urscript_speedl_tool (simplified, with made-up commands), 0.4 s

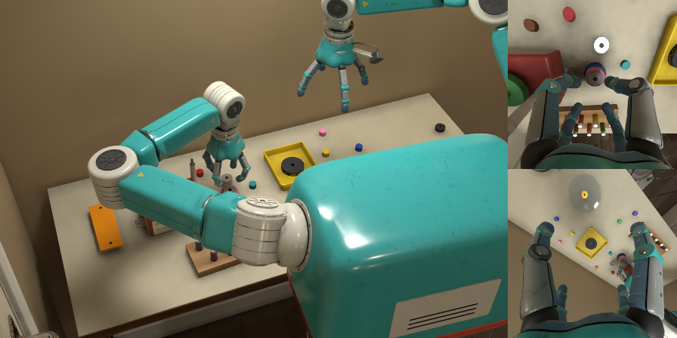R 168 925 1167, 0 100 0, -97 0 -26, 126, tips 0 -73 123, 72 0 123, 0 72 123, -72 0 123. L -66 1137 1112, 0 100 -1, 42 1 91, 49, tips 0 32 123, 30 0 123, 0 -30 123, -30 0 123. Base. Camera 1230, 0 71 70, 100 0 0

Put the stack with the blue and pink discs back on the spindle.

right: speedl(in_tool([0.000, 0.000, 0.000, 0.00, 0.00, 0.00]), a=5)
right: rq_move(0)
right: set_thumb([0.000, 0.000, 0.000])
right: set_index([0.000, 0.000, 0.000])
right: set_middle([0.000, 0.000, 0.000])
right: set_ring([0.000, 0.000, 0.000])
left: speedl(in_tool([-0.005, 0.006, 0.069, 0.00, 0.00, 0.00]), a=5)
left: rq_move(129)
left: set_thumb([0.000, 0.000, 0.000])
left: set_index([0.000, 0.000, 0.000])
left: set_middle([0.000, 0.000, 0.000])
left: set_ring([0.000, 0.000, 0.000])
set_base([0.000, 0.000, 0.000])
